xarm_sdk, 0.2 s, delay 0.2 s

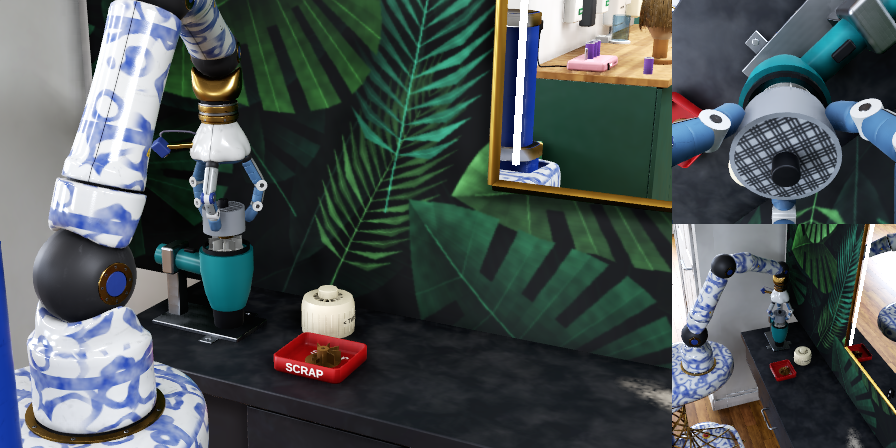R 495 71 1041, 1 -1 -100, 98 17 1, 59, tips 0 -37 146, 34 19 146, -33 19 146. Base. Camera -781 -666 1481, 88 38 -30, 39 -92 0
arm.set_servo_cartesian([495.1, 71.2, 1040.7, 179.6, 0.5, 100.1])
arm.set_gripper_position(355)
arm.move_thumb(0.0, -36.6, 146.3)
arm.move_index(33.5, 18.9, 146.2)
arm.move_middle(-32.8, 19.0, 146.3)
base.move(0.0, 0.0, 0.0)

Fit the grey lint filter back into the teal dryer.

arm.set_servo_cartesian([494.4, 70.8, 1019.4, 179.5, 0.5, 100.1])
arm.set_gripper_position(268)
arm.move_thumb(0.0, -26.1, 142.9)
arm.move_index(19.5, 10.9, 141.9)
arm.move_middle(-18.9, 11.3, 141.9)
base.move(0.1, 0.1, 0.0)
